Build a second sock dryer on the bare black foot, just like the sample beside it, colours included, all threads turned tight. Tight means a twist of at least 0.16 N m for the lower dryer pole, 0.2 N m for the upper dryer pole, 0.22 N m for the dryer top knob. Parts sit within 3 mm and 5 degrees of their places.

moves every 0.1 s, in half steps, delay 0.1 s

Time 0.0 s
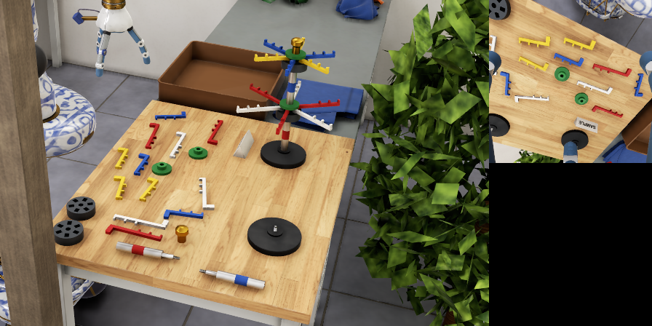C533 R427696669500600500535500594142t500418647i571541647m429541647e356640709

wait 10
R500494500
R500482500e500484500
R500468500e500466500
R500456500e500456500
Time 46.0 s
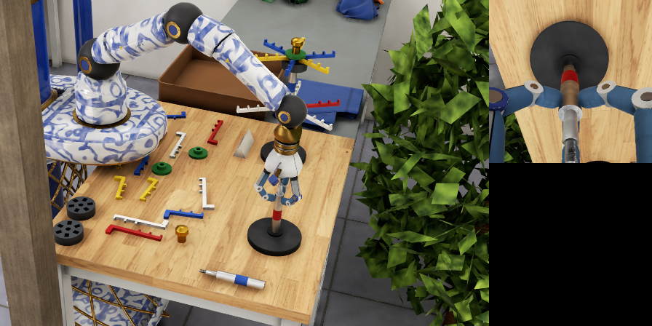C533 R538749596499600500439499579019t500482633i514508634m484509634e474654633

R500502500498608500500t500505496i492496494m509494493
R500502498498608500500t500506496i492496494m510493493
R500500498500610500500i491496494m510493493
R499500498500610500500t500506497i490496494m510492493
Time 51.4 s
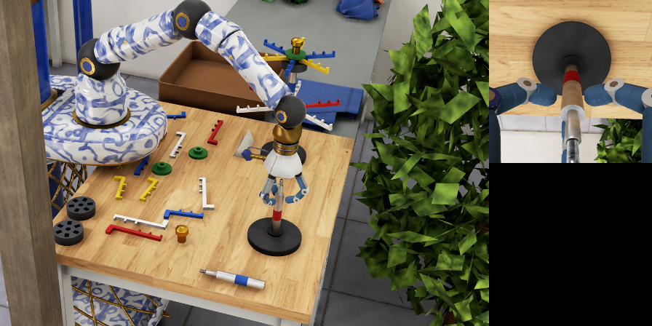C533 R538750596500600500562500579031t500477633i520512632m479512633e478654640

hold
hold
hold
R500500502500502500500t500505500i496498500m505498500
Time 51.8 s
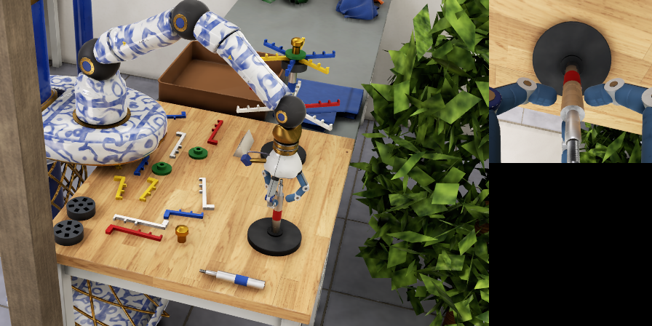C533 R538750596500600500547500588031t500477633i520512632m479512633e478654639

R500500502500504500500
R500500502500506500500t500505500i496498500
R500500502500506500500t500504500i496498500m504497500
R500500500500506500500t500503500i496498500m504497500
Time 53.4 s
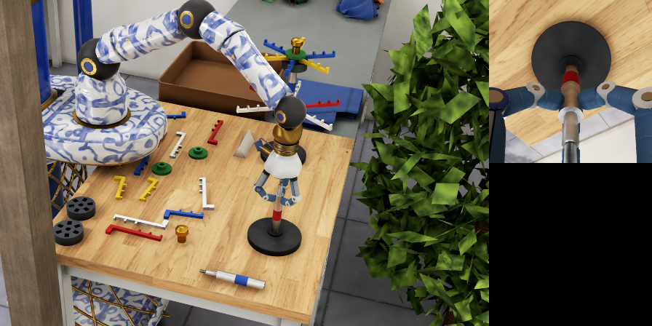C533 R539750596500600500598500518016t500484632i514508631m486509632e481655644

hold
R499502498500504500500
R499504498500530500500
R499504498500558500500
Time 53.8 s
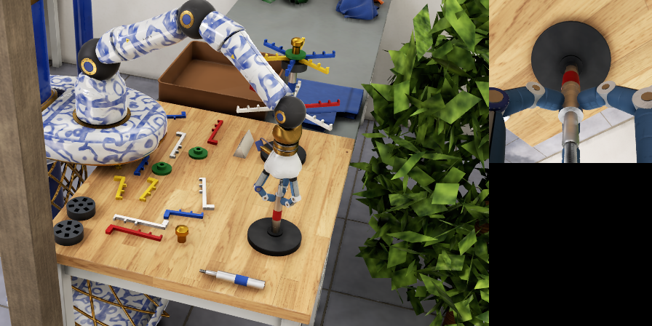C533 R539750596500600500599500513016t500485631i514508631m486509632e481655644

R499504498500570500500e514510518
R499504498500572500500
R499504498500564500500
R499504498500550500500
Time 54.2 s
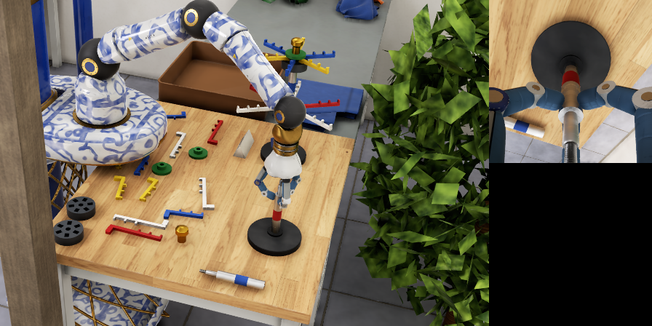C533 R539750596500600500593500463016t500484631i514508631m486509632e483657647

R499504498500528502500
hold
R499504498500502500500
hold
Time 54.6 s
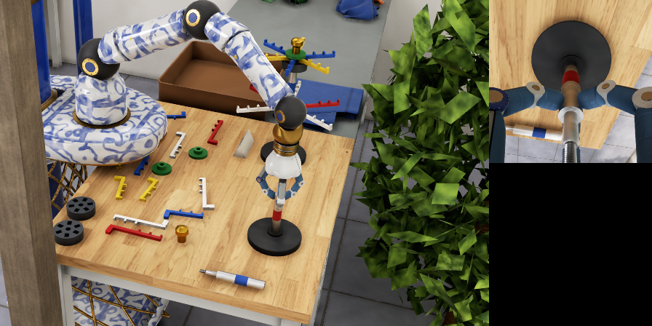C533 R539750596500600500585500447016t500484632i515507631m486509632e484657649

R499504498500504500500
R499504498500530500500
R497504497500558500500
R499504498498572500500i477491482m518485483
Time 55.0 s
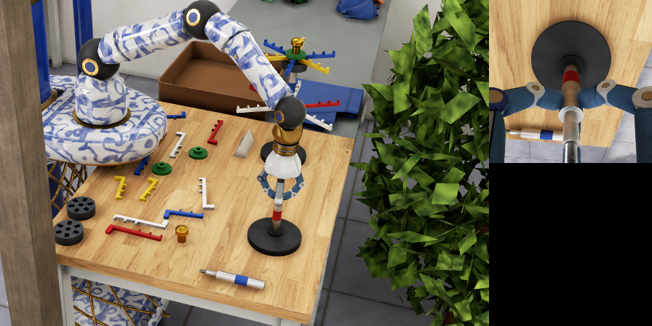C533 R539750596500600500576500435016t500484632i516507632m487510632e484658649

R499504498498572501500
R499504498500562502500
R499504498500550500500i475494482m515483484
R499504498500530500500
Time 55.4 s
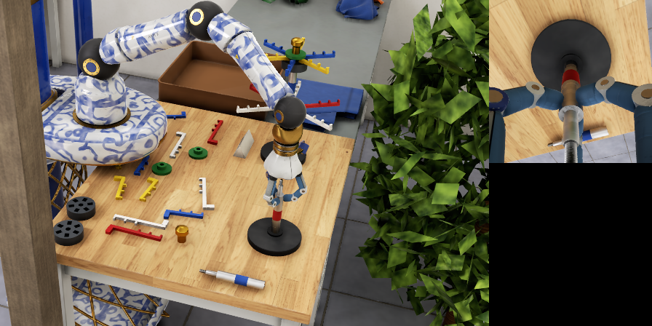C533 R539751596500600500537500407017t500484632i517504631m489511631e486659651

R499504498500512500500
Ri474496482m514481484
hold
R499504498500506502500i473497481m514480484
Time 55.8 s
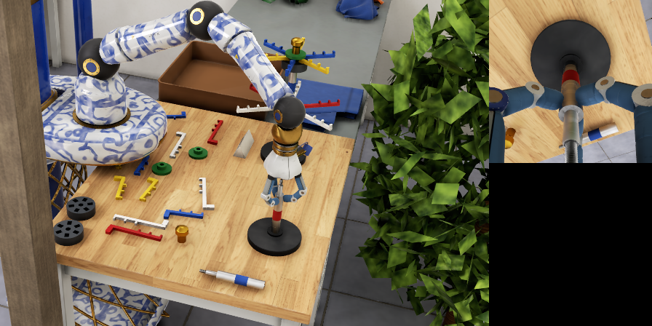C533 R539751596501600500529500404017t500484632i517504632m489511631e486659652

R499504498500526502500
R499504498500542500500
R499504498500532500500
Ri472499481m513479483
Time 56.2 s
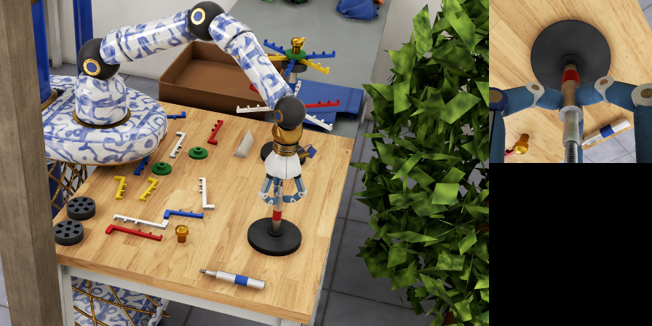C533 R539751596500600500510500401017t500484632i517503631m489511632e487660653

hold
Ri472501481m513478483
Rt500512492i478498485m513483486
Rt500504498i492499497m505494497
Rt500499500i501500500m500500501
Rt500499500i501501500m499501500
Rt500498500i502502500m498501500
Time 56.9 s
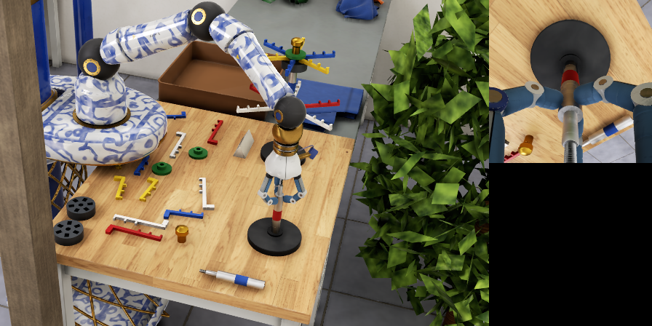C533 R539751596500600500508500400018t500483632i517502632m489512632e487660653

Rt500498500i502502500m497501500
Rt500494500i504505500m494502500
Rt500491501i505508501m492502501
Rt500493500i503507501m492501500
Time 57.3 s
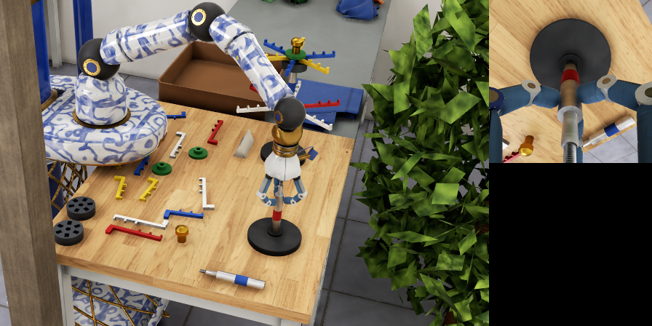C533 R538751596500600500507500400024t500480632i520504632m486513632e487660653

Rt500497500i501505501
Ri500503500m497499500
Rt500501500
Ri500501500
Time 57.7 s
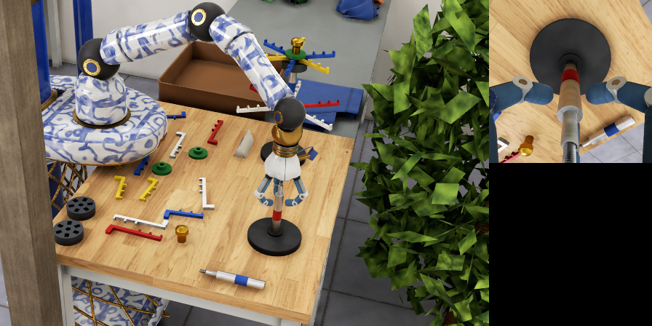C533 R538751596500600500507500400036t500474633i523513632m478513632e487660653

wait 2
R500470500t500494500i505503500m495503500
R500440500t500491504i510506506m490506506
R500418500t500487511i511507511m489506511
R502404500t500483513i514509513m485508513
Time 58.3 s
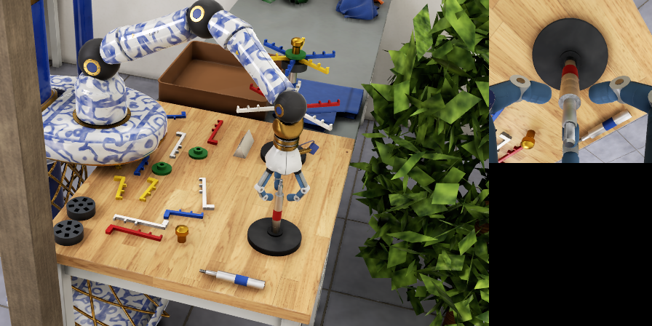C533 R538745596500600500507500400045t500469633i526515633m474515633e486657653

R500396500t500482510i516510509m484509509e483472504
R500396498t500485504i513507504m487508504e485478503
R500436500m492505501
R500478500
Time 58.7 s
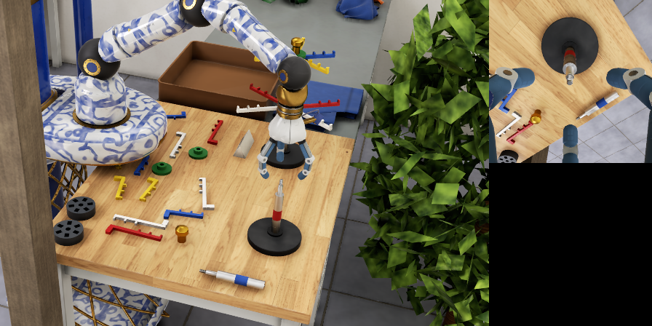C533 R538723596500600500507500400086t500449647i544526647m456525647e482651654

hold
hold
B499500500
B491500500
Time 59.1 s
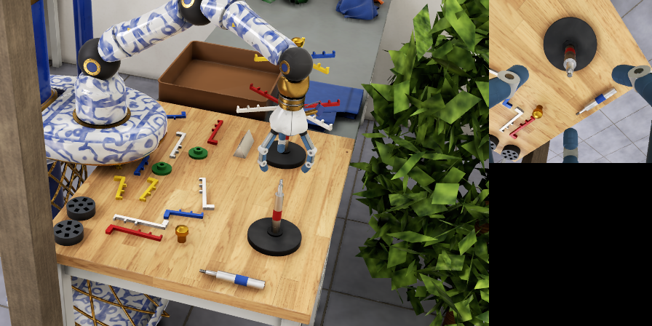C533 R538720596500600500507500400093t500445646i547527646m453527647e481650654

B477500500
B462501500
B451501500
B446501500
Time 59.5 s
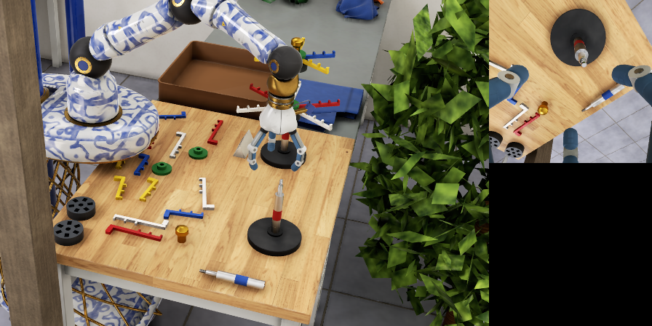C533 R530720598499600500507500400093t500445646i547527646m453527647e472651656

B447500500
B453500500
B465500500
B480501500
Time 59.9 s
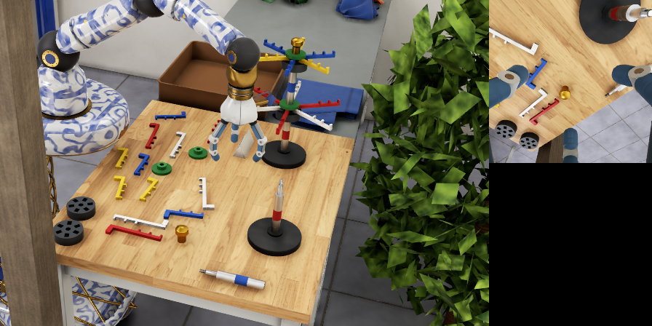C533 R507720605500600500507500400093t500445646i547527646m453527647e450650662

hold
hold
hold
hold
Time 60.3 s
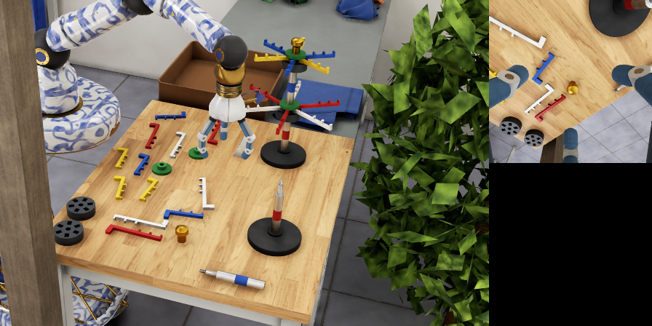C533 R503720606500600500507500400093t500445646i547527646m453527647e446650664

hold
hold
R469506501504504499500
R436514504507510497500
